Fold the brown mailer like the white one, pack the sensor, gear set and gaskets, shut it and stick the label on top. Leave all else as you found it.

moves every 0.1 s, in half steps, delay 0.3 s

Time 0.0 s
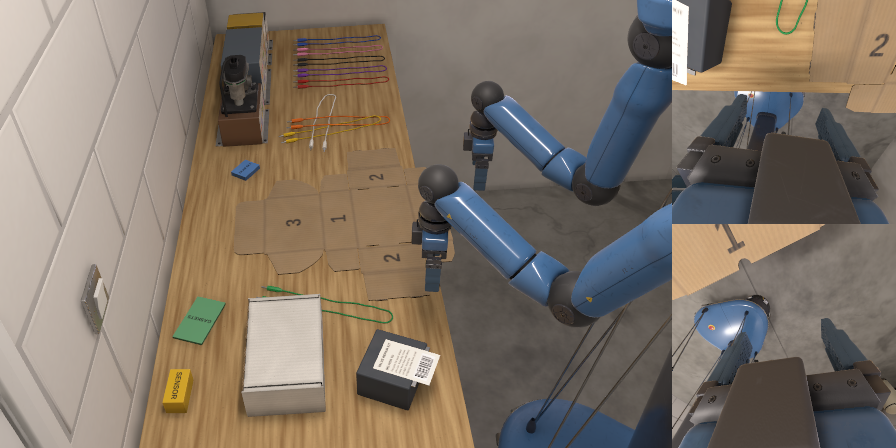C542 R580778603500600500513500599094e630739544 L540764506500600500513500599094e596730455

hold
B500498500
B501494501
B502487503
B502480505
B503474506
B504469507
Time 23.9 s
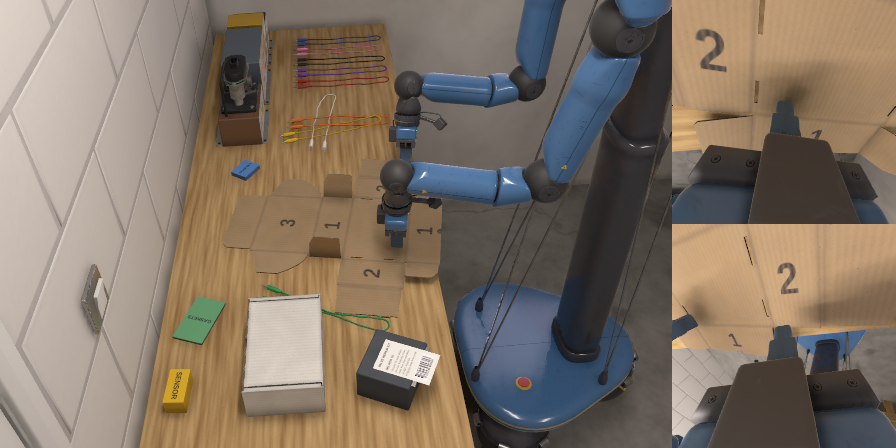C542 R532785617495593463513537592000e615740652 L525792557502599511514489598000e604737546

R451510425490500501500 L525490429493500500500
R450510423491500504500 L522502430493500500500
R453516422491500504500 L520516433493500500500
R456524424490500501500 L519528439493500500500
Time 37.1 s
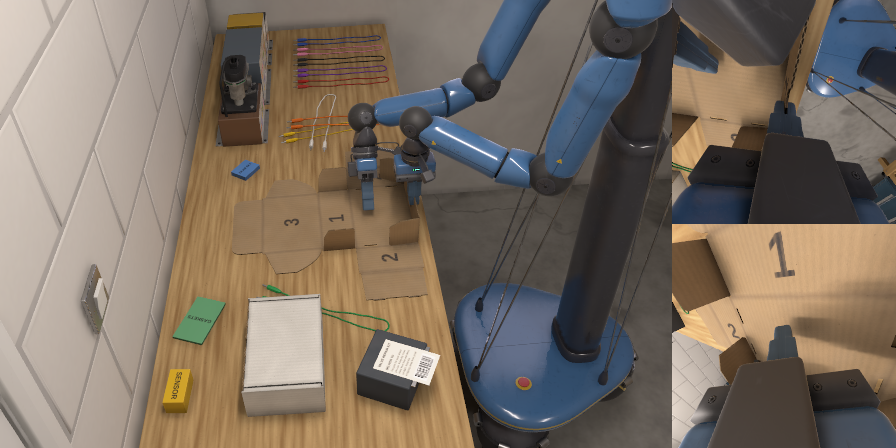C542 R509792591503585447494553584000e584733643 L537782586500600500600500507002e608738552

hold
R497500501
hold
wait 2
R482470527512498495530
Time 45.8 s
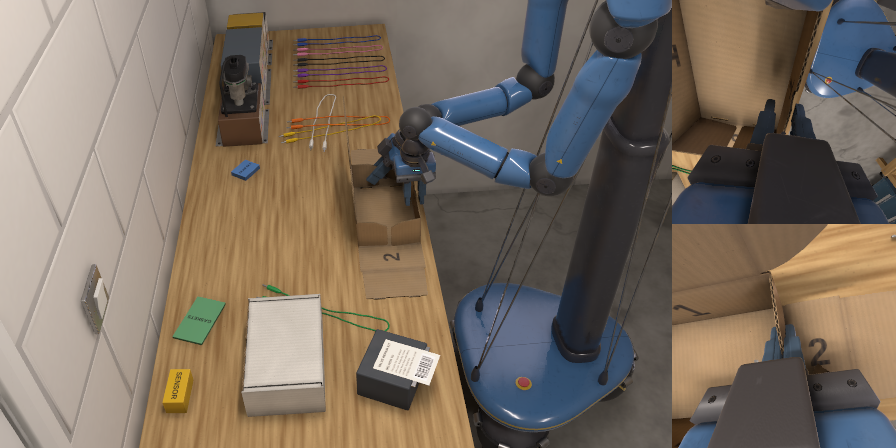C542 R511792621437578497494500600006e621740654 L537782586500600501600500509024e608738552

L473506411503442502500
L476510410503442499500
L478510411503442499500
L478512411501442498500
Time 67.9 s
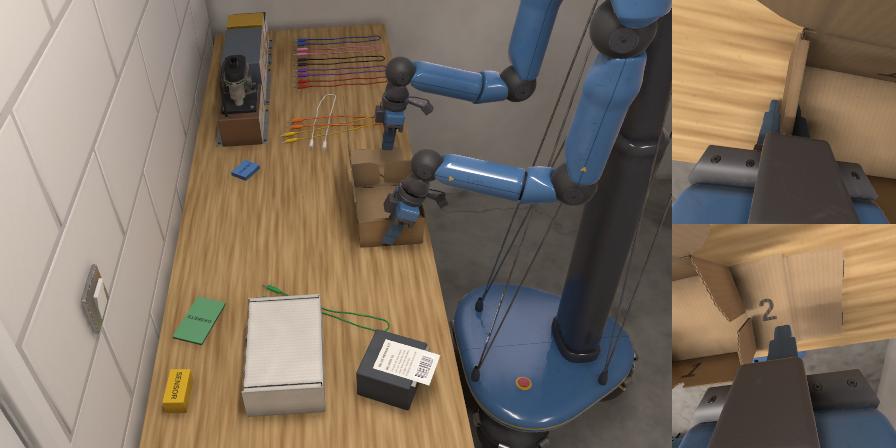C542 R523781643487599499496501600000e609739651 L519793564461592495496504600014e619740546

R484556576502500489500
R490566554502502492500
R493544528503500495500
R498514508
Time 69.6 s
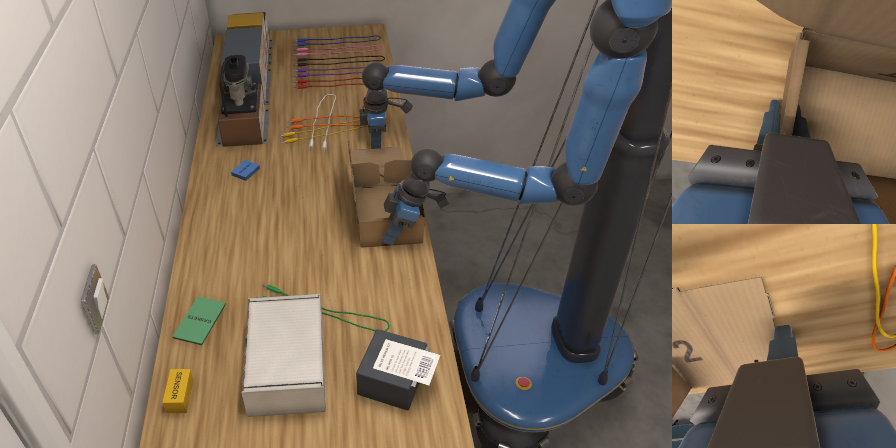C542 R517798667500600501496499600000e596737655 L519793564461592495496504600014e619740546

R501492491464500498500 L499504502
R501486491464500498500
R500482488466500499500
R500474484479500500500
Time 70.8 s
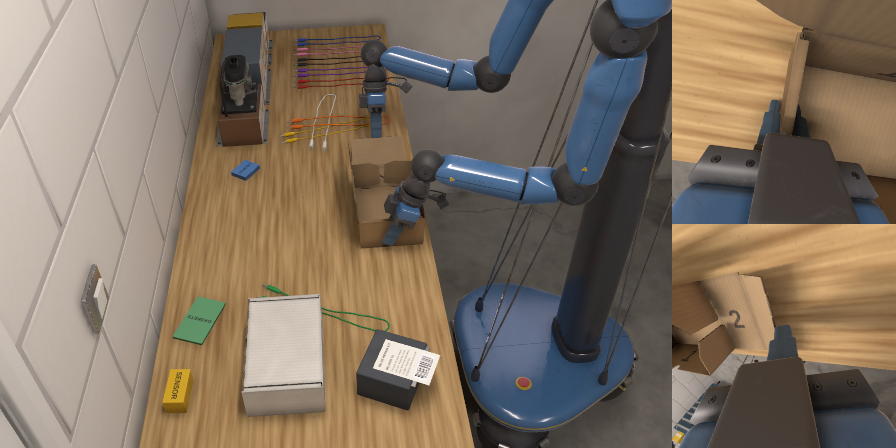C542 R517785660500594467496533594000e594736658 L519794563461592495496503600014e619740546

R497520545
R495528557
R496530555
R499520534
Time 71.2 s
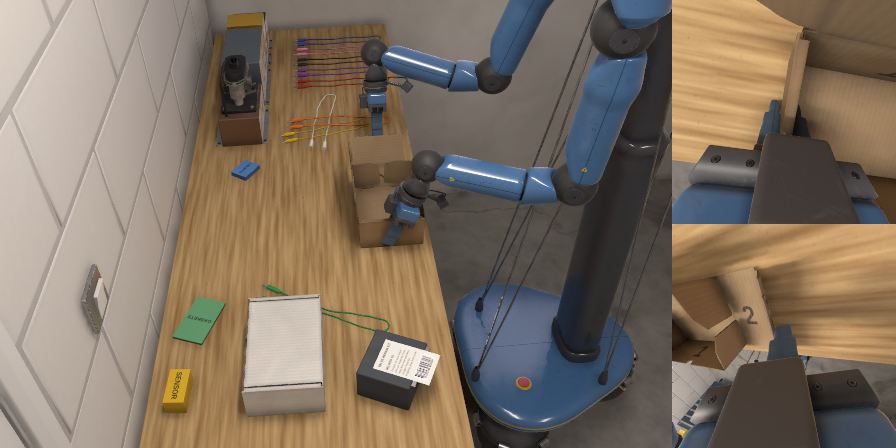C542 R518783657501594466496534594000e594737658 L519794563461592495496503600014e619740546

hold
hold
hold
hold
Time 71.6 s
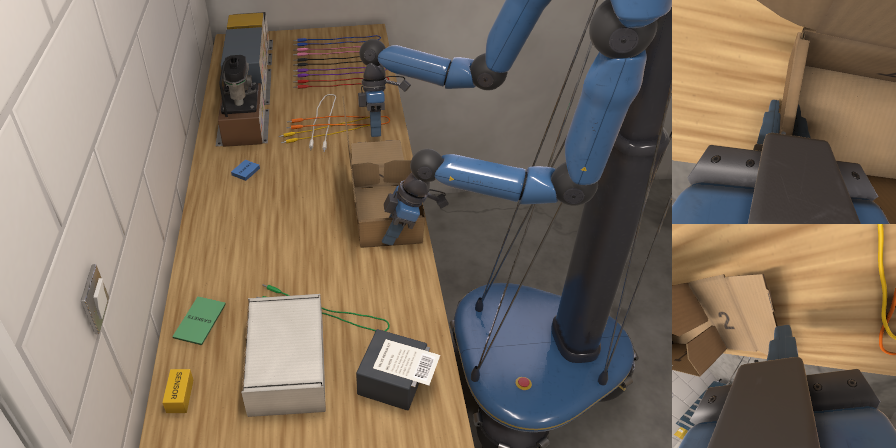C542 R517788668501594465496535594000e592736661 L519794564461592495496503600014e619740546

hold
R486520501489502507500
R473538503478506518500
R481534501475510520500
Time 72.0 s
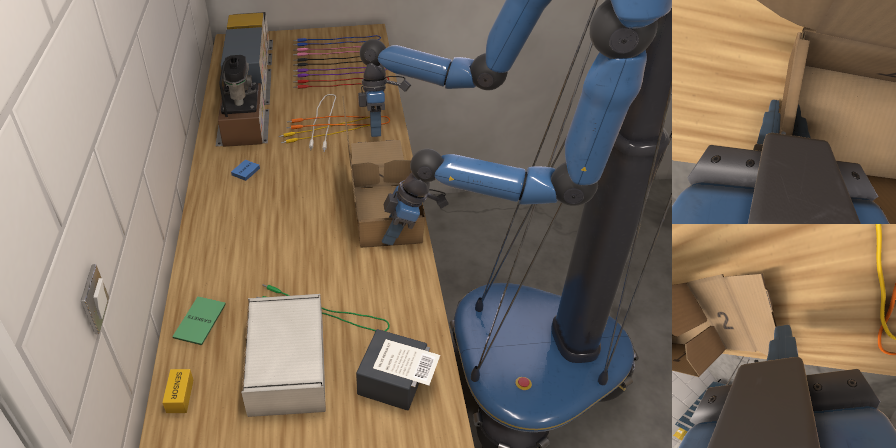C542 R517788668501594466496534594000e592736661 L519794564461592495496504600014e619740546

R494522494473510519500
R500508488472510516500
R501494487471510514510
R502486485472508509508
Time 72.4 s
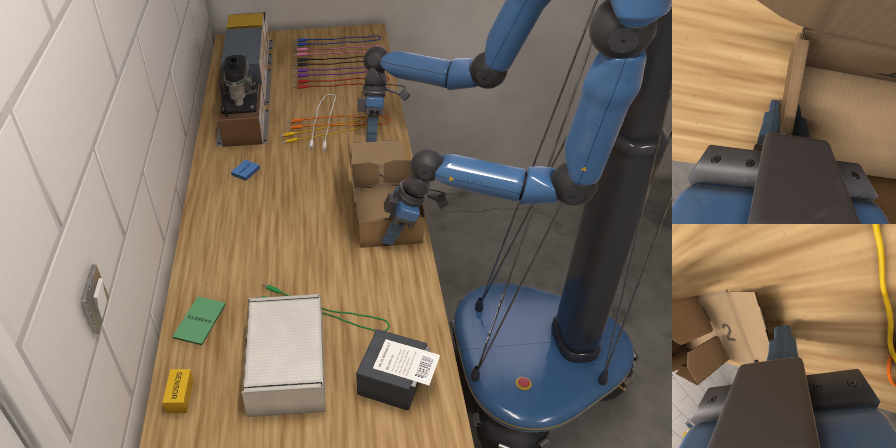C542 R514795667488587451496549587000e592736663 L519794564461592495496504600014e619740546

R501482482474504506527
R500476472474502501500
R501470462475504499536
R503468455478504501500
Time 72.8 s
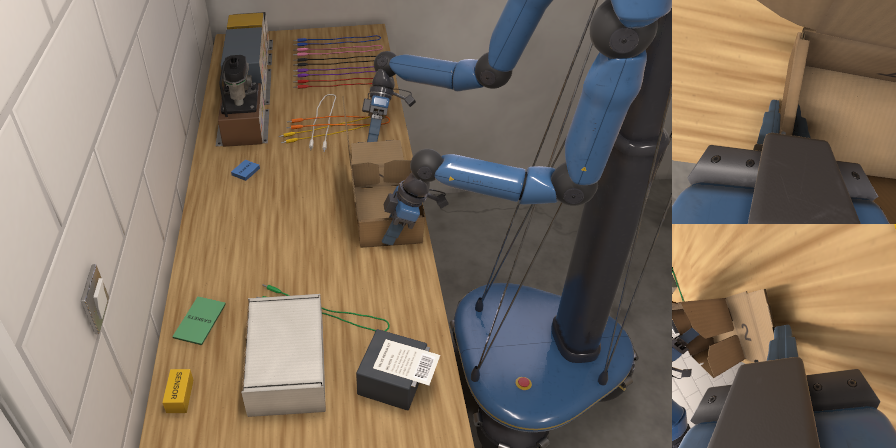C542 R514793664477573435496566575004e596736664 L519794564461592495496504600014e619740546

R504470449482502503527
R503470442483502502500
R504472438486504501507
R503474430489504503500
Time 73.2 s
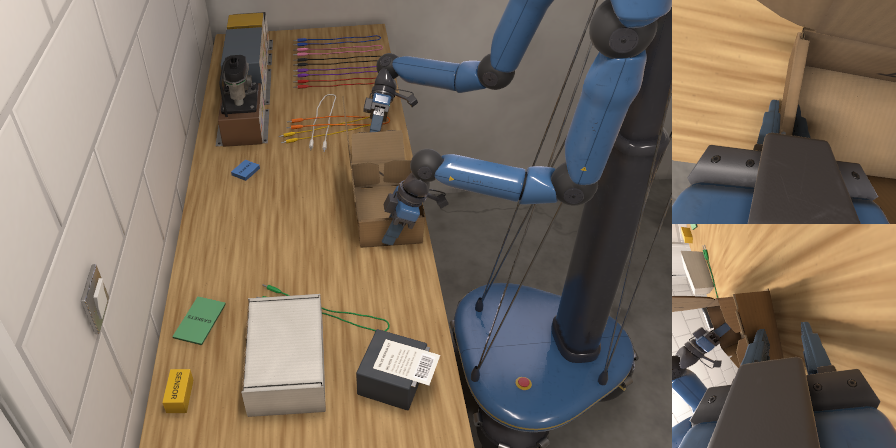C542 R514787656475560424497578563051e597737663 L519794564461592495496504600014e619740546

R505476424492504502511
R505482424499504502500
R504488426505502503500
R504494426510502503500
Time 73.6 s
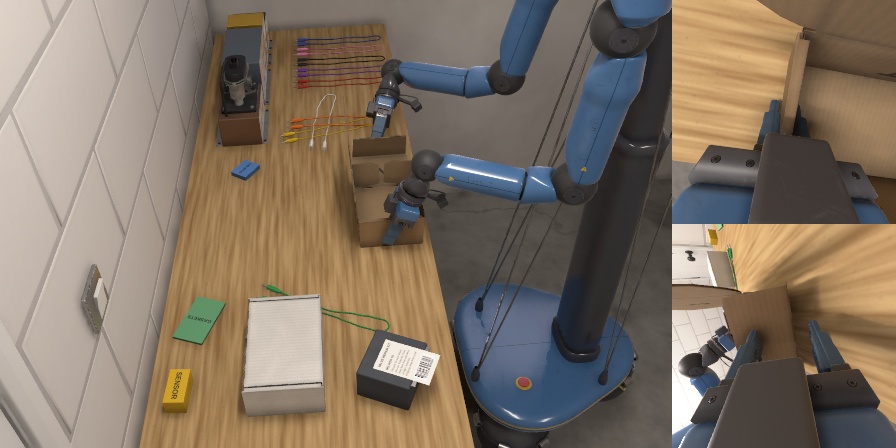C542 R515781641472552419497584555070e603738658 L519794564461592495496504600014e619740546

R503500430514504504497
R502508444522504506500
R501514459532502505500
R501518478539502504500
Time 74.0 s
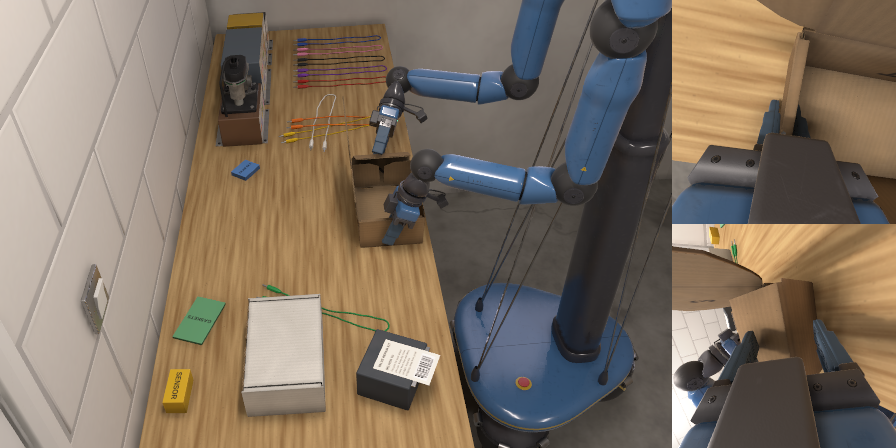C542 R516778625468555423498581559075e611740653 L519794564461592495496504600014e619740546

R501520491544502504492
R499520497545502505500
R499520497545500503490
R499520502545500503492
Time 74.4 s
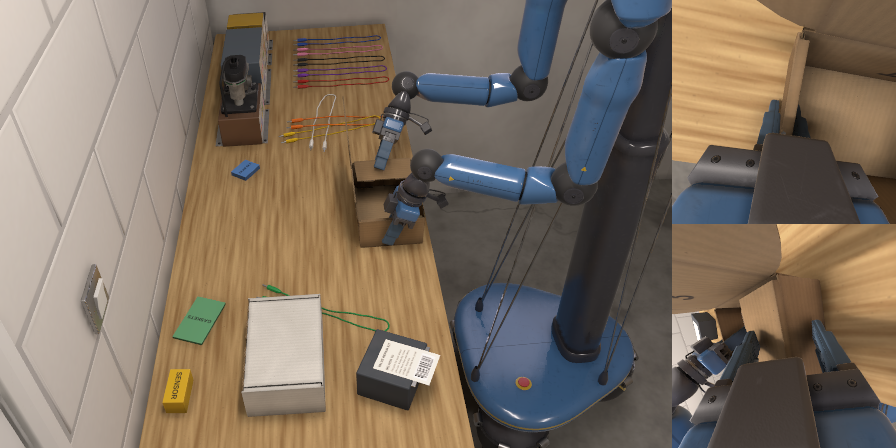C542 R516781617464572440496563577066e617740652 L519794564461592495496504600014e619740546

R499520502543500502492
R497520505543500502494
R498518508540500502482
R498516511536500502500
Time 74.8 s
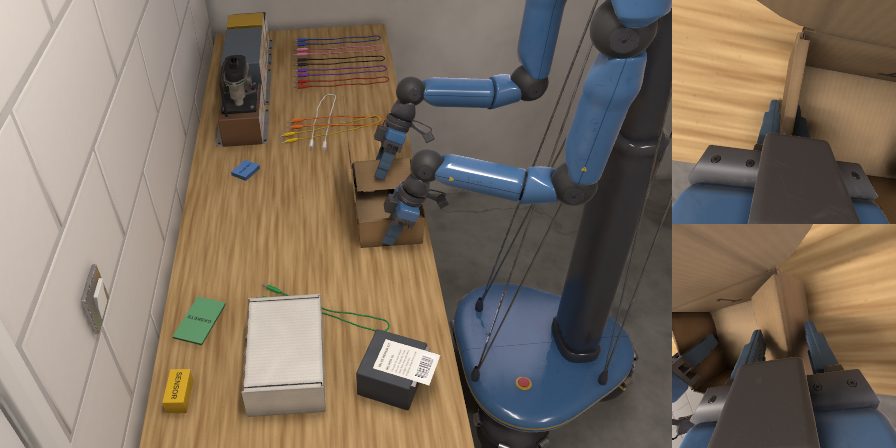C542 R516785617462587468496533594054e617740652 L519794564461592495496504600014e619740546

R499514513528500500477
R499512513518500501500
R499508513509500501481
R500508512507500500500
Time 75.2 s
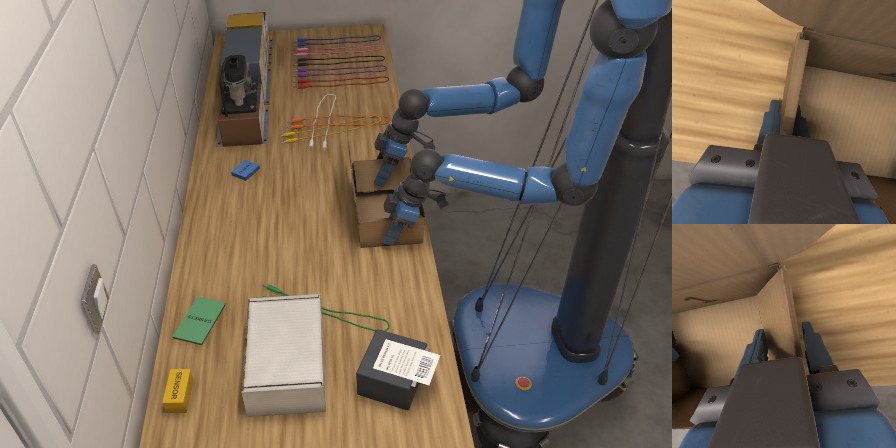C542 R516789618461592494495504600040e614740651 L519794564461592495496503600014e619740546

R499508509509500501491
R499506506507500500491
R500504504505500499492
R501504503505500499493
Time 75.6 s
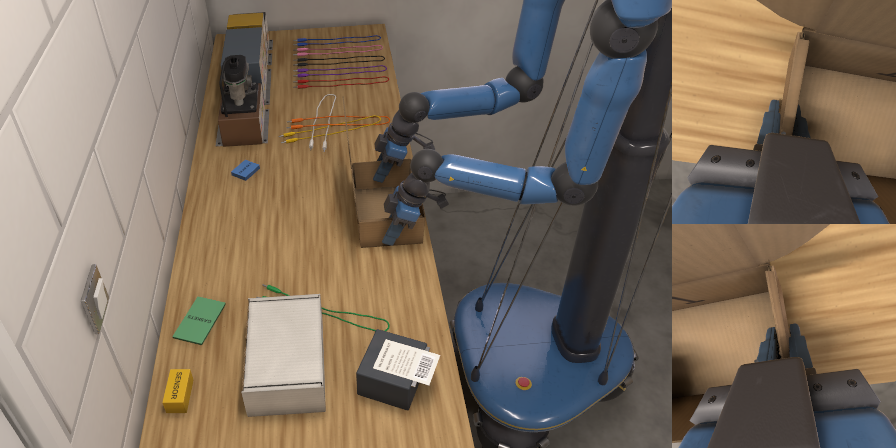C542 R516790621460592500495497600015e613740650 L519794564461592495496504600014e619740546

R499504502505502499493
hold
R499504502
hold
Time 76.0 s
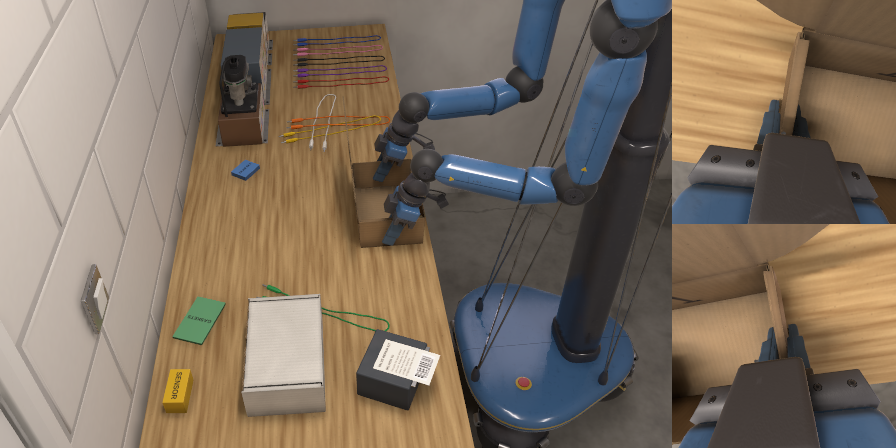C542 R516790621461592501495497600013e613740650 L519794564461592495496504600014e619740546

hold
hold
hold
hold
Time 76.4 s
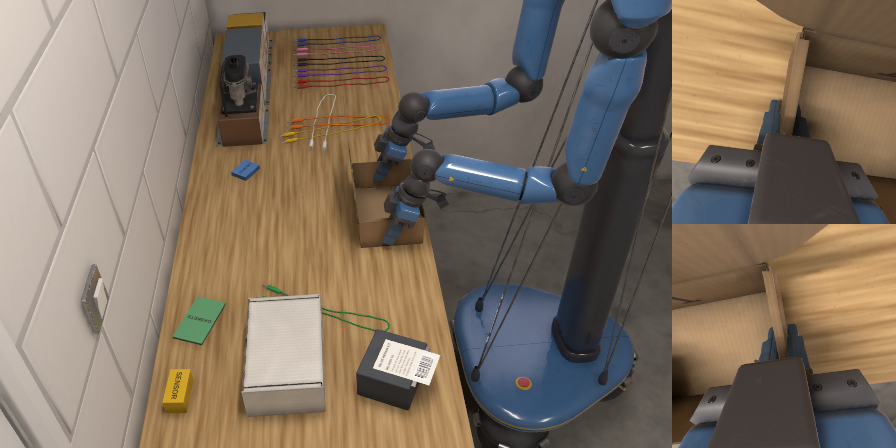C542 R516790621461592501495497600013e613740650 L519794564461592495496504600014e619740546

hold
R499514502506502501504
R499524502
R499536502
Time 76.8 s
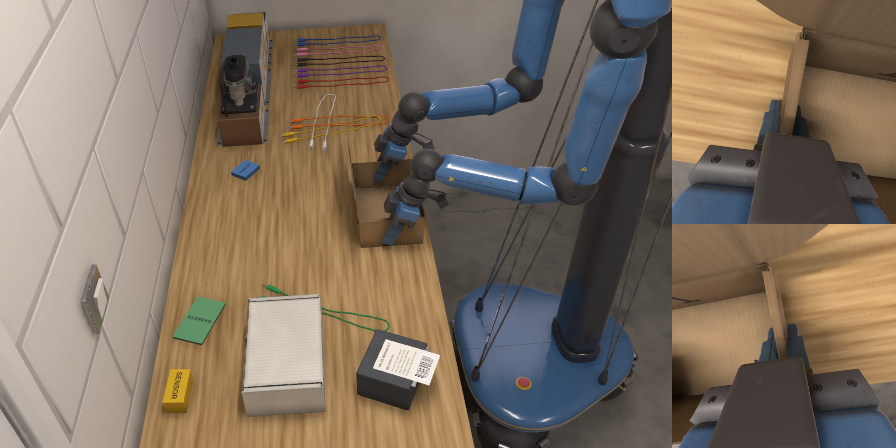C542 R516790621461592501495497600013e613740650 L519794564461592495496504600014e619740546

R499546502
R501554503504502500504
R501554503505502499504
R501542503
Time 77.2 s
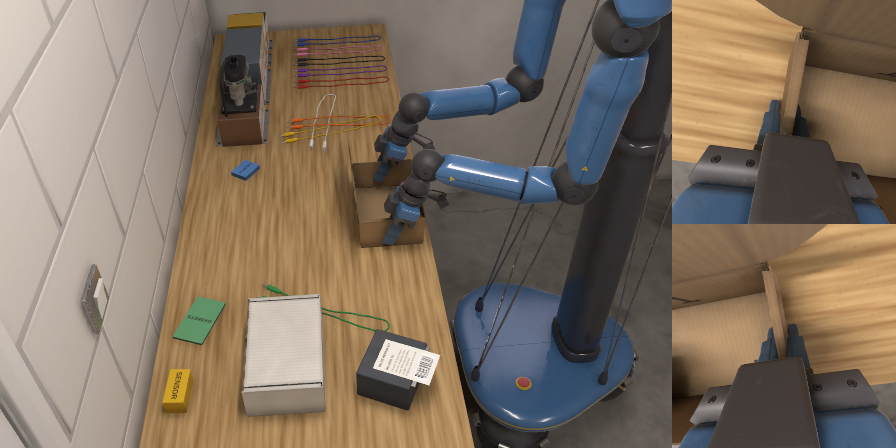C542 R516791621460592500494497600014e613739650 L519794564461592495496503600014e619739546

R501538503
hold
hold
hold
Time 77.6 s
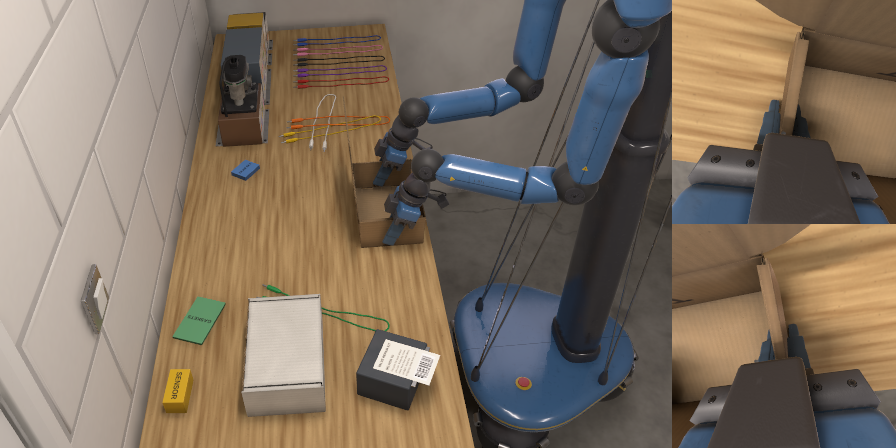C542 R516794621460592500495498600014e613740650 L519794564461592495496504600014e619739546

hold
hold
hold
R501522503505500499490
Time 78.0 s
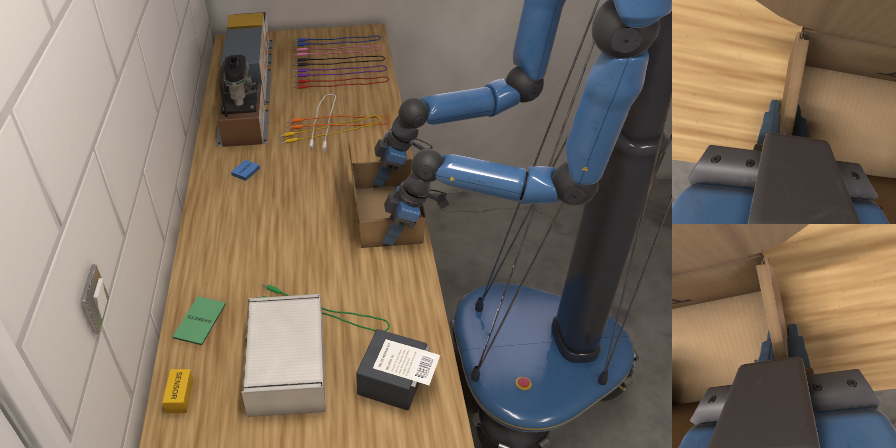C542 R516794621460592500495497600014e613740650 L519794564461592495496504600014e619740546

R501508503
R499496502
R500486500
R502486501506500501500
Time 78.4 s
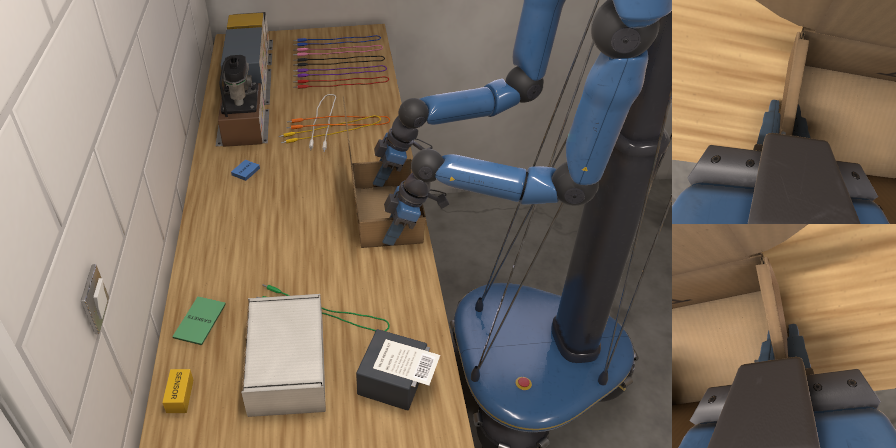C542 R516794621461592500495497600014e613740650 L519794564461592495495504600014e619740546

hold
R500496500
hold
hold
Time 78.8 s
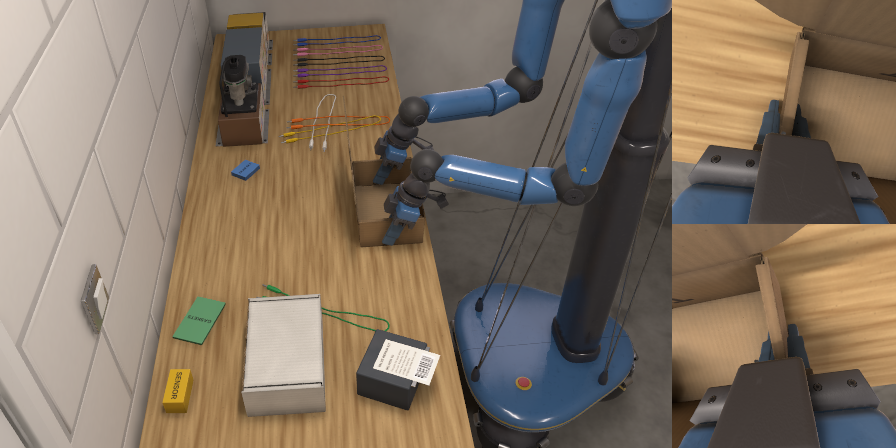C542 R516792622461592502495496600013e613740650 L519794564461592496496503600015e619740546

hold
R500508500
R500520500
R499526502
R501526503
R501530503
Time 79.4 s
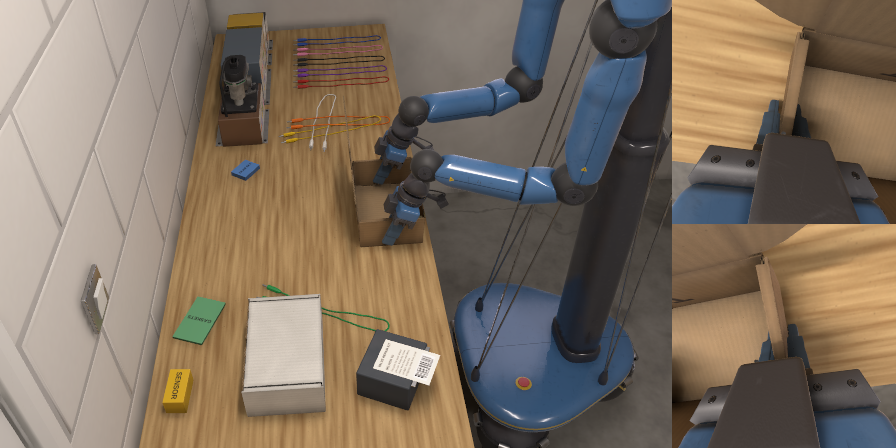C542 R516793622461592501495497600013e613740650 L519794564461592495495503600015e619740546

R501536503
hold
hold
R500538504509504501504
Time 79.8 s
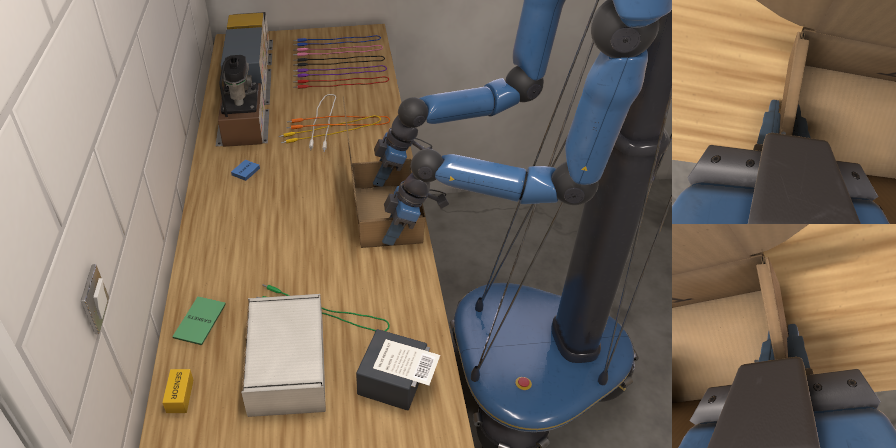C542 R516794621461592499494498600013e613739650 L519794564461592495496504600014e619739546

R500540504
hold
hold
hold
hold
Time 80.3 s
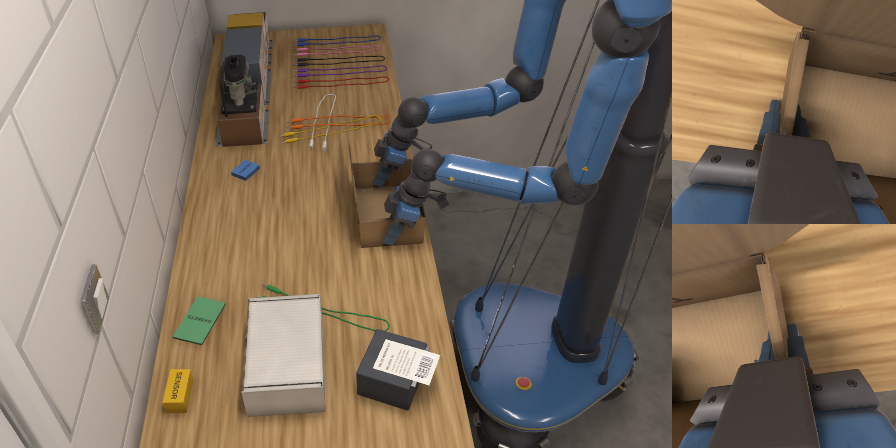C542 R516794621461592499494498600013e613740650 L519794564461592495496504600014e619740546

hold
hold
R501540503509502501508
hold
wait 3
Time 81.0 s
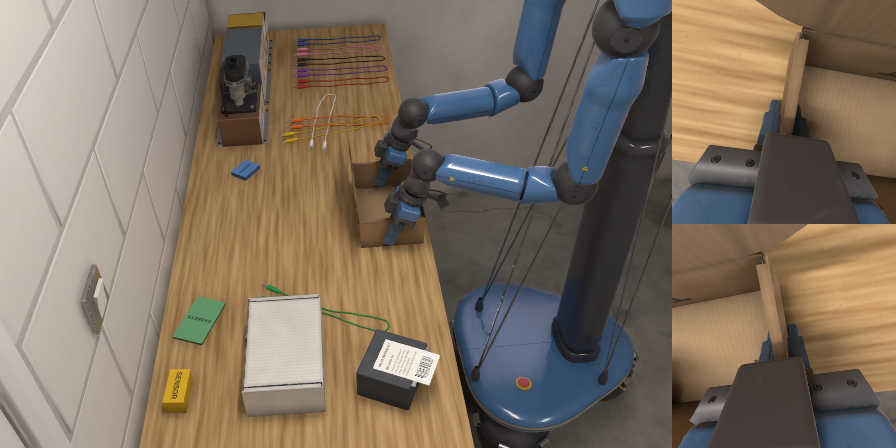C542 R516794621461592499494498600013e613740650 L519794564461592495496504600014e619740546

hold
hold
hold
R499528502505504503512
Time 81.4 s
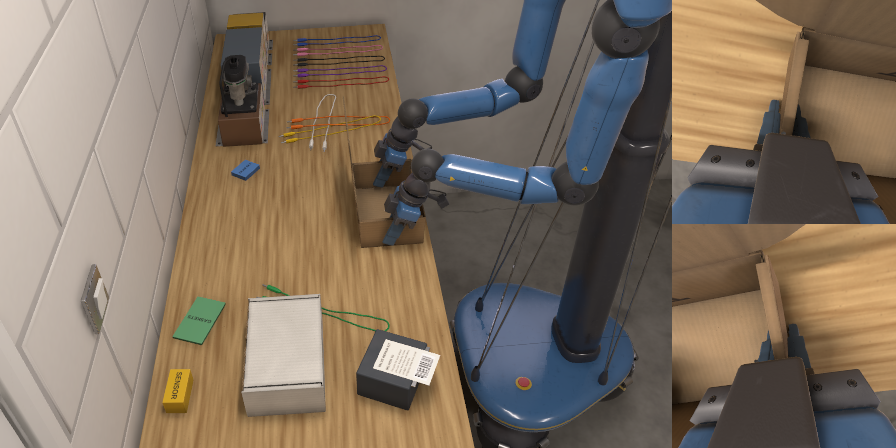C542 R516795621461592500494497600014e612740650 L519794564461592495496504600014e619740546

R499520502
R499510502
R499500502
R499492502
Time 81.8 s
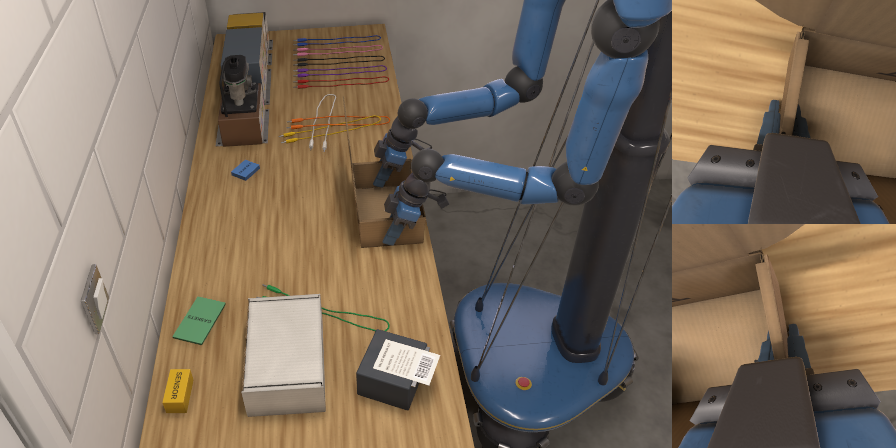C542 R516795621462592500494498600014e612740650 L519794564461592495495504600014e619740546

R499488502
R499490502
R500496500502500501500
hold
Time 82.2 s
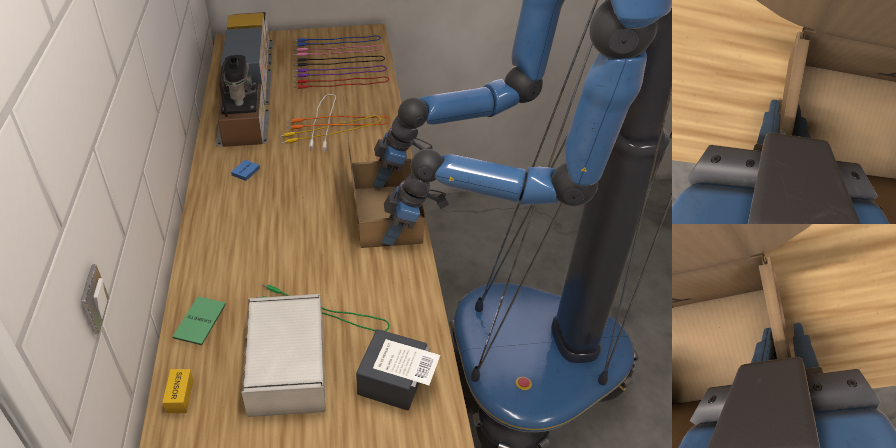C542 R516793621461592502495496600026e613740650 L519794563461592495496503600014e619740546

hold
L500502500496500500514
hold
hold
hold
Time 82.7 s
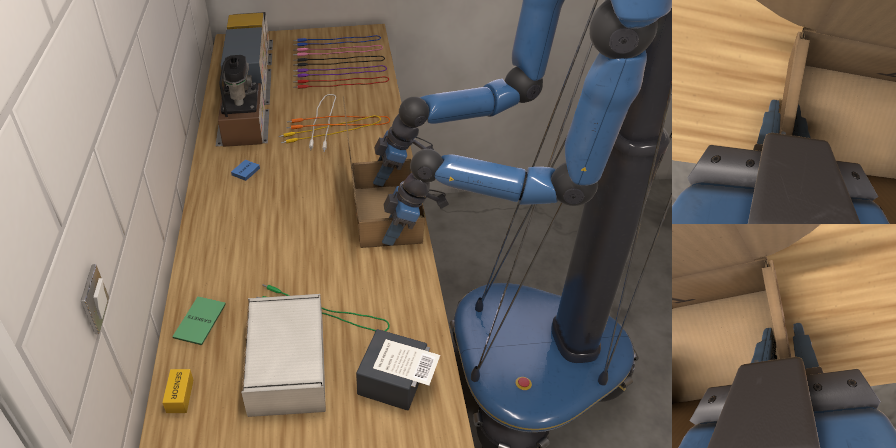C542 R516792621461592503495495600026e613740650 L519794564461592495496504600014e619740546

R502496501500500500522 L500496500497500501520
R509466501 L508468502
R519434499 L517434503
R524422498 L521420503
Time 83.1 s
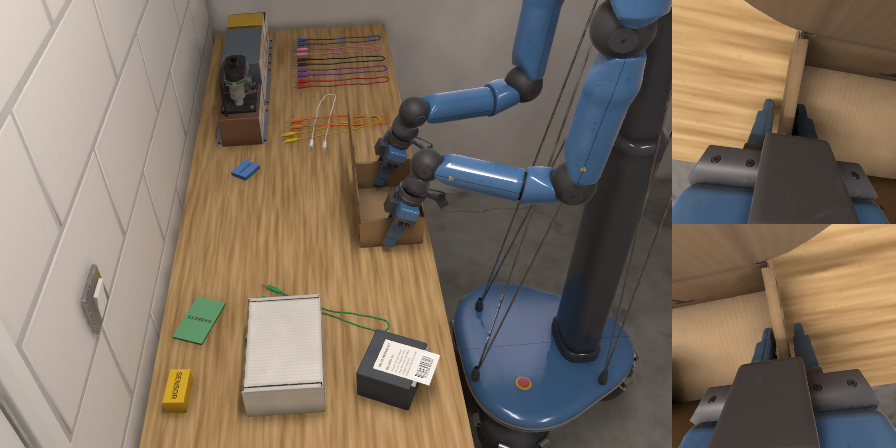C542 R516792622460592503495495600026e613740650 L519794564461592494496505600028e619740546

R522420501 L522420499500498500500
R508416514498500503500 L506418478500490500500
R496416530499498506500 L487418451502482501500
R489426556498498508500 L472432421502478504500
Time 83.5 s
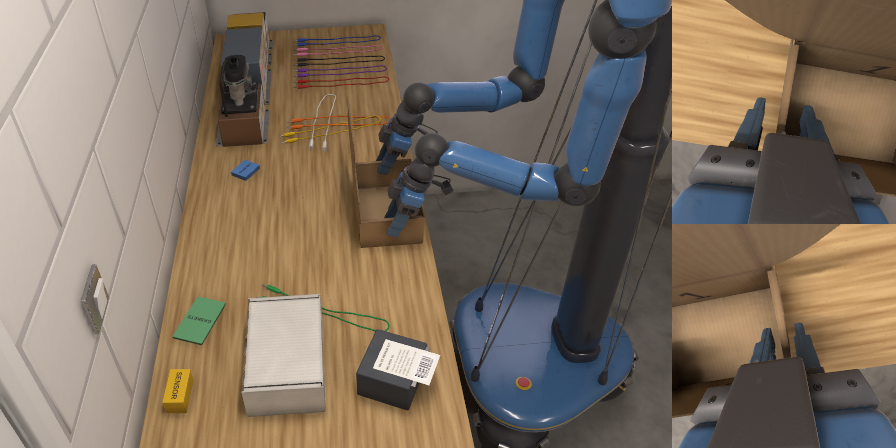C542 R519780621460592503495495600036e615740651 L522782564461592493496506600048e621740545

R484438576497500510500 L466450399502476504500
R486444584497500510500 L466458390502474504500
R488444585497498510500 L467458389501474505500
R486444584498498511500 L467458389501474505500
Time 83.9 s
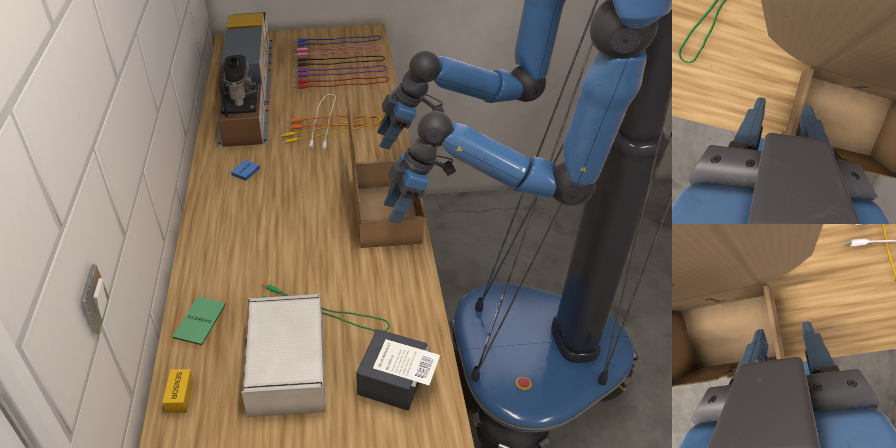C542 R520762629456590501494496600048e615740651 L520764554460591490484504599048e617739546

R486442584498500511500 L469462397501476503500
R486442584497500510500 L479476437499486502500
R486448580497500510500 L491494479
R493468549
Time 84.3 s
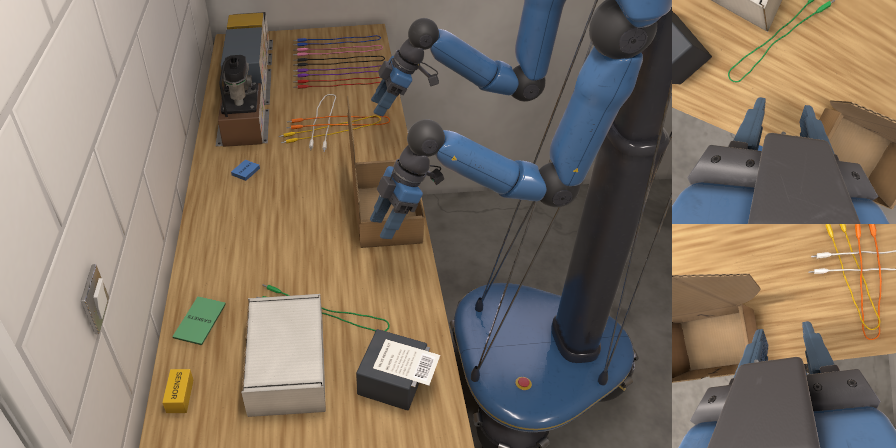C542 R517749648450586498493499600048e615740652 L513755529460590484465501594048e608738543

R500490516
hold
hold
R499500497 L501500498
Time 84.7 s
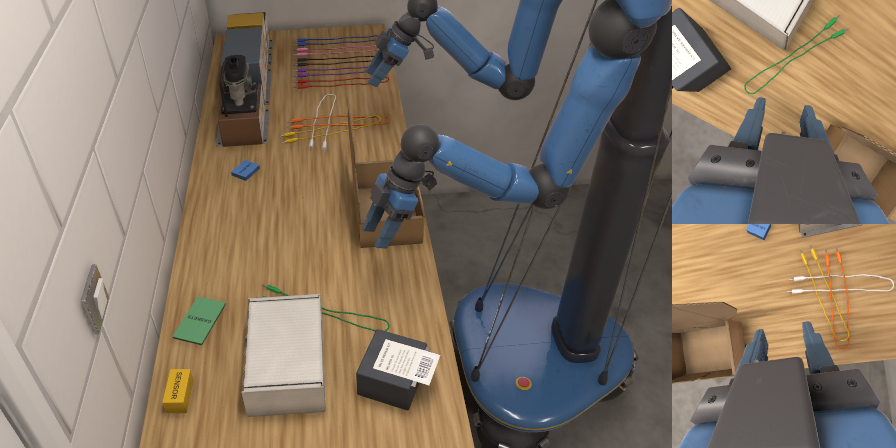C542 R514738663444583496493501600048e609739653 L510752521460590482459501591048e603737541

hold
hold
R500500500
hold
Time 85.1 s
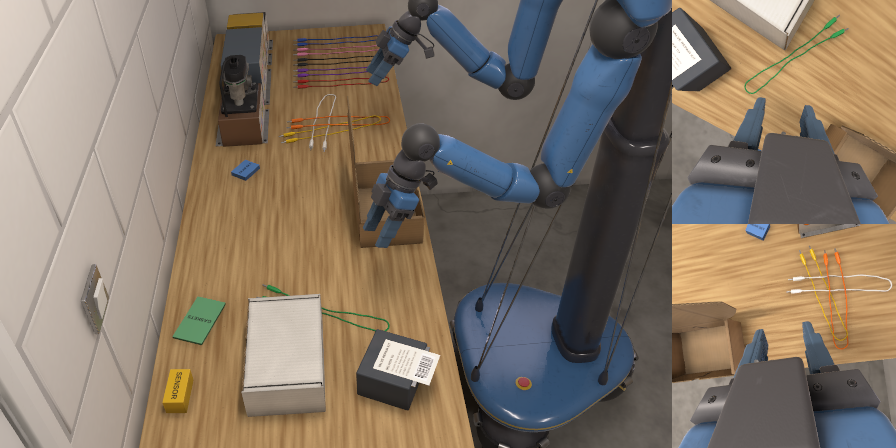C542 R514738663444583496493500600048e609739653 L510752521460590482459501591048e604737541

hold
hold
B500501499
B499505496
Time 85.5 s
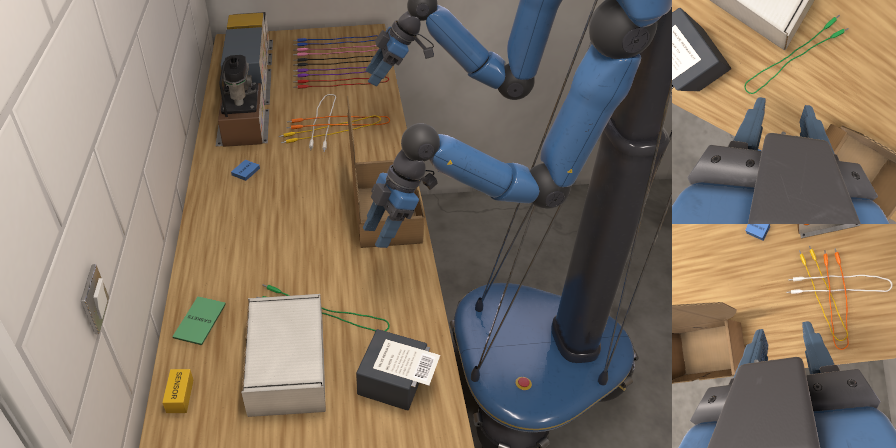C542 R514738663444583496493500600048e608739653 L510752521460590482459501591048e604737541

B497510492
B496515488
B495519484
B493524480
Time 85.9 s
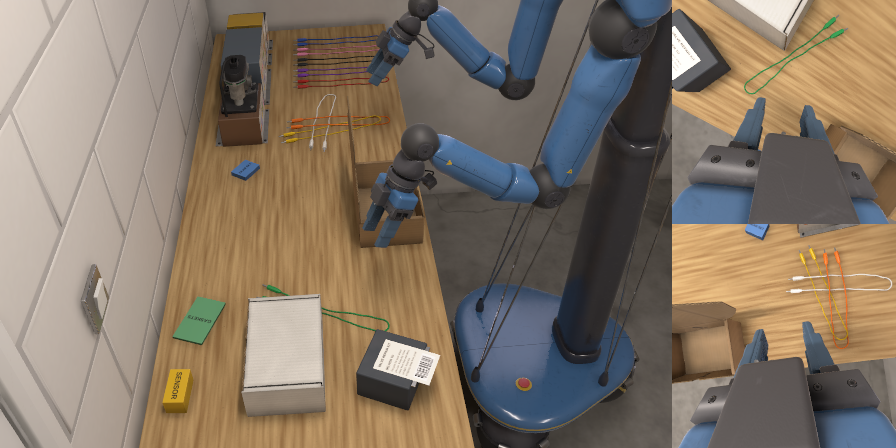C542 R515739663444583496494500600048e609739653 L510752521460590482460501592048e603737541

B492528476
B491532472
B491536469
B490540467
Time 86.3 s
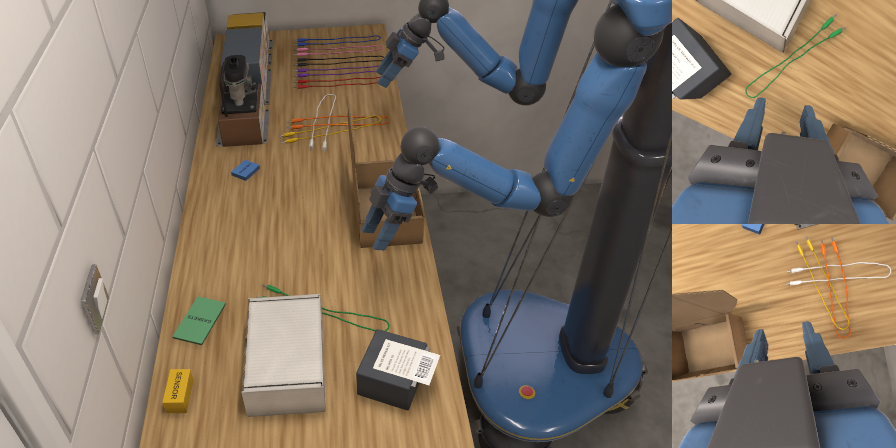C542 R522738661444583500500500600048e614739646 L509752519459590484465501594048e603737535

B489543464
B489546461
B488548459
R499500497 B488549458
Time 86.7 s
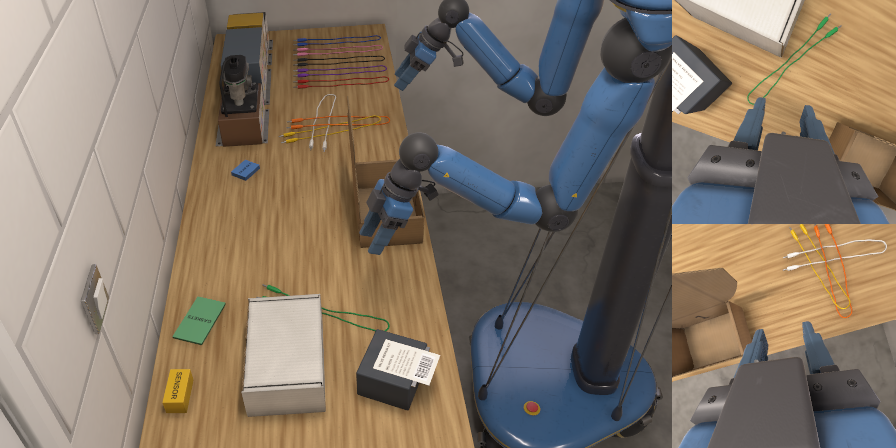C542 R534739656444583505509500600048e624739633 L507752516458590488475501597048e602737523

B487551457
B487552456
B487553455
B488553456
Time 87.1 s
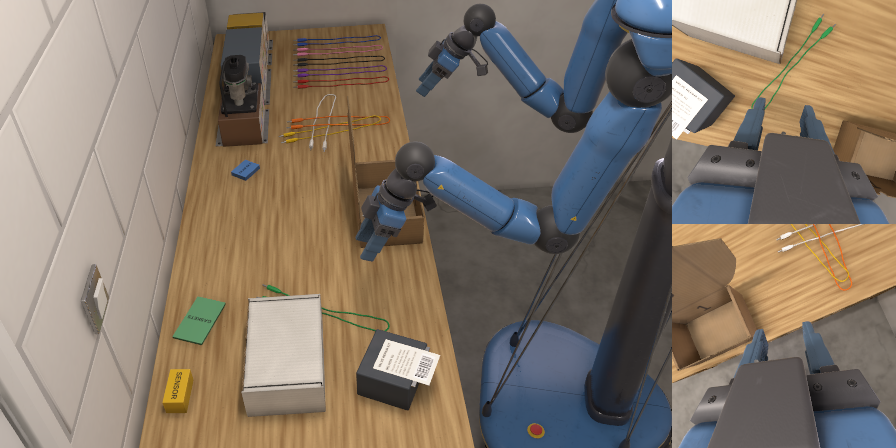C542 R548738647445583512522500597048e635739613 L504752512456590494488501599048e599737507

B488552456
B487551456
B487550457
B488548459
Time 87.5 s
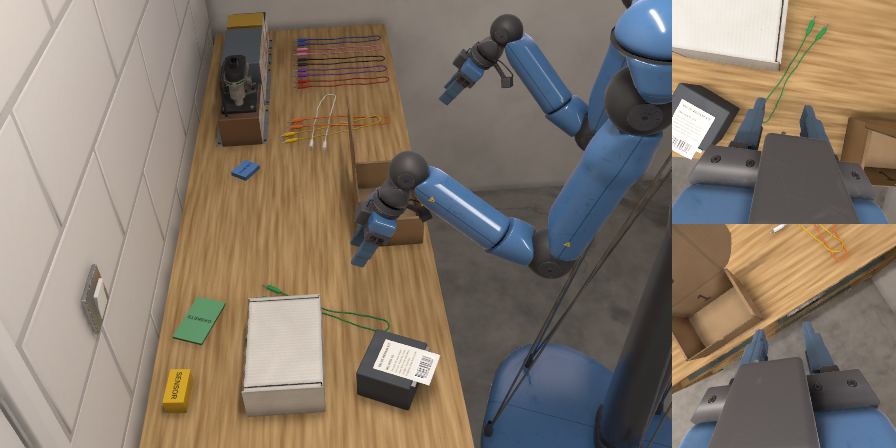C542 R563738636448583520536500593048e643739591 L500752508456590500501501600048e594737490

B489546461
B489543464
B489540466
B490537469
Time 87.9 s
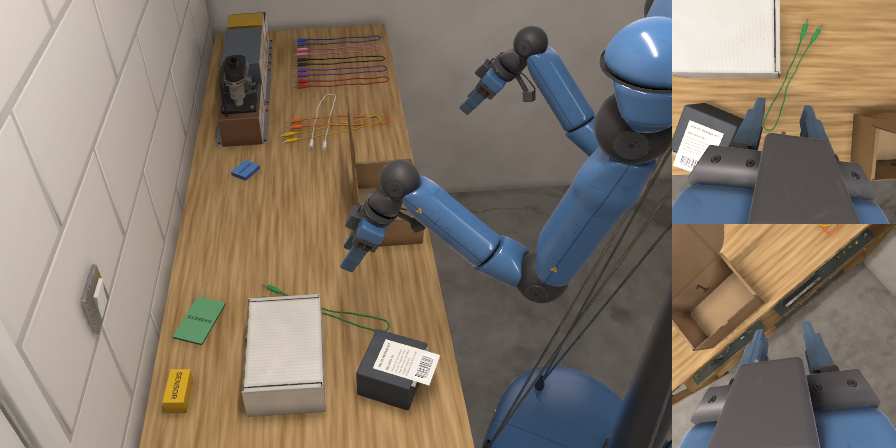C542 R575738624451583527548500588048e649739568 L496752506456590506515501599048e586737475

R501500503 B492533472
B493529475
B493524479
B494520483
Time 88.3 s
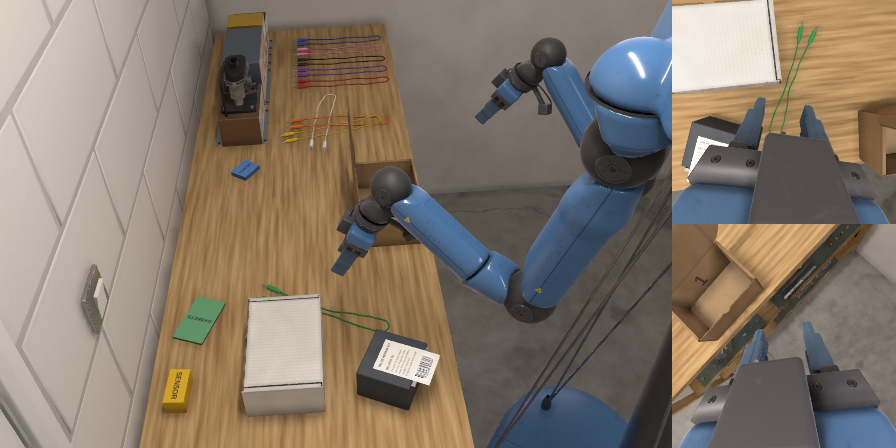C542 R583738613454583532556500583048e651739549 L492752504457590510525501597048e578737464

B496515487
B497511490
B498506495
hold
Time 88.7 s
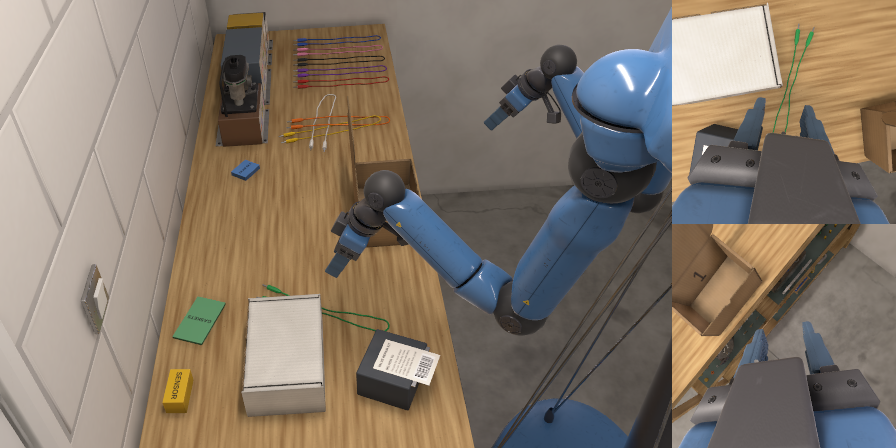C542 R587738606456583534561500579048e651739538 L490752503458590513531501595048e573737457

hold
hold
hold
hold
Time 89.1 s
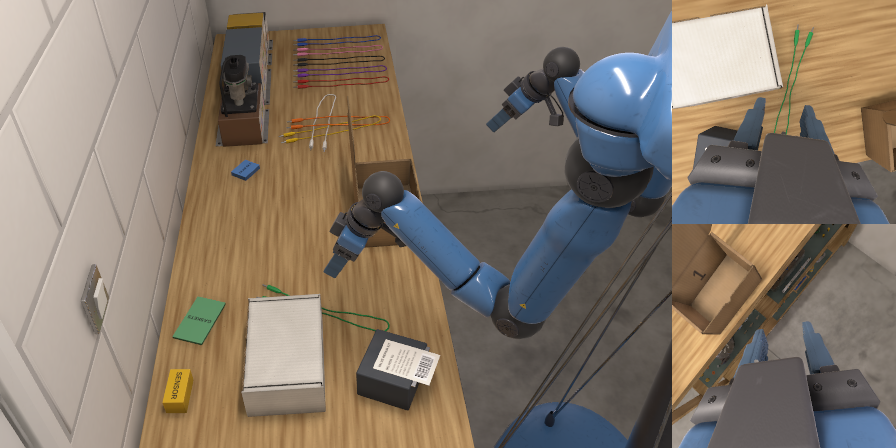C542 R588738605456583535562500578048e651739534 L489752503458590513532501595048e571737455

hold
hold
hold
hold
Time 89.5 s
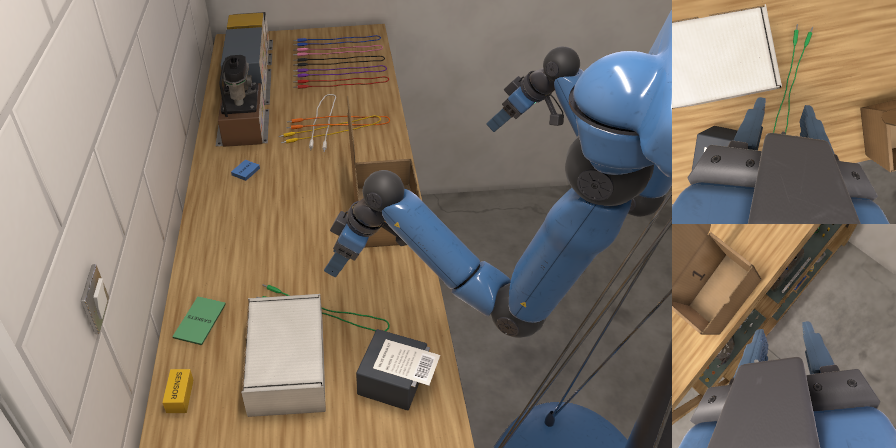C542 R588738605456583535562500578048e651739535 L489752503458590513532501595048e572737455

hold
hold
L460482477501496498540
L421466457499492497540
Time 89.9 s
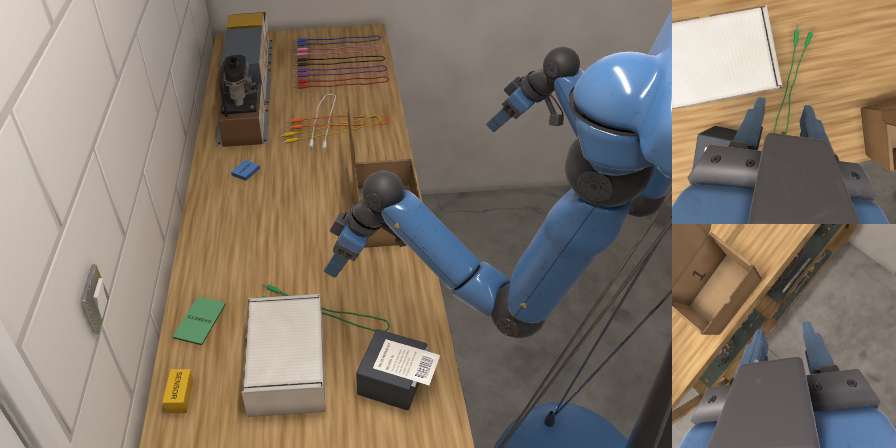C542 R588738605456583535562500578048e651739534 L489752503458590513532501595048e572737455

L406460450499490497540
L404460449499490497540
L406460450499490497527
L411460451499490497500
